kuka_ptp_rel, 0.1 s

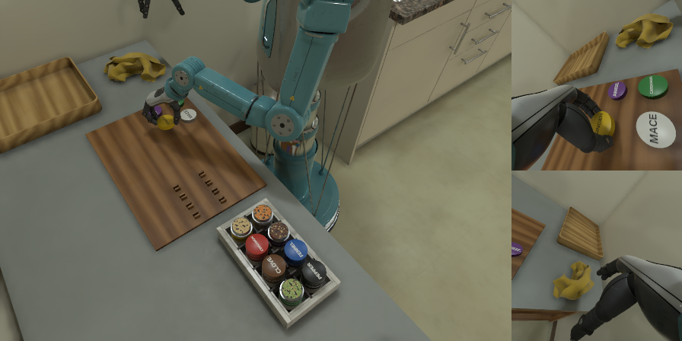R joints 16 21 -12 130 14 -100 22, 429 -228 209, 0 0 -100, 100 0 0, 96, tips 15 -12 123, 21 106 124, 4 106 125. L joints 12 14 -32 104 5 -68 20, 439 105 55, 0 0 -100, -96 27 0, 45, tips 15 -16 124, 21 -76 125, 4 -76 125. Torso joints 403. Base. Camera 266 938 841, -7 -61 -79, -99 12 0

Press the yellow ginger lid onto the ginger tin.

L: PTP_REL {A1 -1.87, A2 3.11, A3 2.02, A4 4.12, A5 2.39, A6 -1.15, A7 -0.48}
L: GRIP(29.6)
